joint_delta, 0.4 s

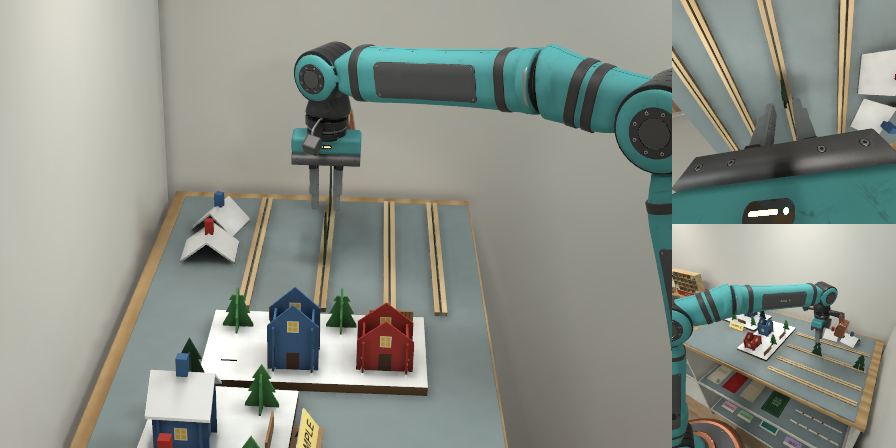R joints 47 12 87 0 81 58, 550 -532 121, 0 0 -100, 97 -26 0, 24. Base. Camera 916 1109 893, -21 -88 -44, -98 22 2

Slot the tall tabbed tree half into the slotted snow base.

R500503526500470499500
